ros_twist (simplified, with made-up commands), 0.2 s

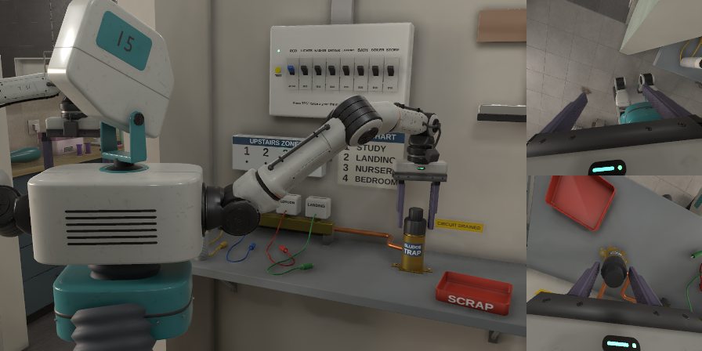R 220 -708 125, 0 0 -100, 22 98 0, 67. L 300 165 225, 0 0 -100, 0 -100 0, 128. Base. Camera -955 -214 501, 98 -8 -20, -8 -100 1

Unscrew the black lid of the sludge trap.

right_twist: {linear: {x: 0.000, y: 0.000, z: 0.000}, angular: {x: 0.01, y: 0.00, z: -1.27}}
right_gripper: {position: 0.027}
left_twist: {linear: {x: 0.000, y: 0.000, z: 0.000}, angular: {x: 0.00, y: 0.00, z: 0.00}}
left_gripper: {position: 0.128}
cmd_vel: {linear: {x: 0.000, y: 0.000}, angular: {z: 0.00}}
